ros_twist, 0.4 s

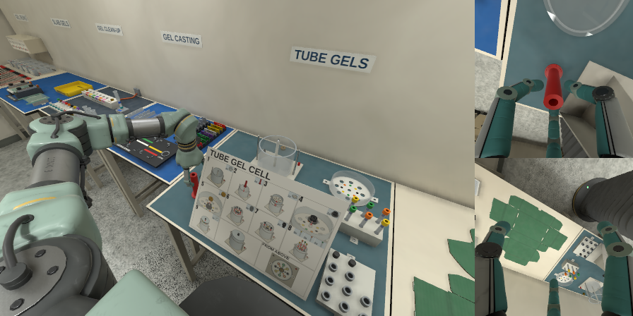R 309 -460 1300, 0 0 -100, 0 100 0, 142, tips 0 -82 147, 71 41 147, -71 41 147. L 445 468 959, 0 0 -100, 80 -60 0, 39, tips 0 27 147, 24 -14 147, -24 -14 147. Base. Head 33 40. Camera 96 46 1502, 64 41 -65, 54 -84 0

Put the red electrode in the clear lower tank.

right_twist: {linear: {x: 0.000, y: 0.000, z: 0.000}, angular: {x: 0.00, y: 0.00, z: 0.00}}
right_gripper: {position: 0.142}
right_thumb: {thumb_x: 0.000, thumb_y: 0.000, thumb_z: 0.000}
right_index: {index_x: 0.000, index_y: 0.000, index_z: 0.000}
right_middle: {middle_x: 0.000, middle_y: 0.000, middle_z: 0.000}
left_twist: {linear: {x: 0.000, y: 0.001, z: 0.000}, angular: {x: 0.00, y: 0.00, z: 0.00}}
left_gripper: {position: 0.028}
left_thumb: {thumb_x: 0.000, thumb_y: -0.013, thumb_z: 0.000}
left_index: {index_x: -0.015, index_y: 0.008, index_z: 0.000}
left_middle: {middle_x: 0.015, middle_y: 0.008, middle_z: 0.000}
cmd_vel: {linear: {x: 0.000, y: 0.000}, angular: {z: 0.000}}
head: {pan: 0.00, tilt: 0.00}
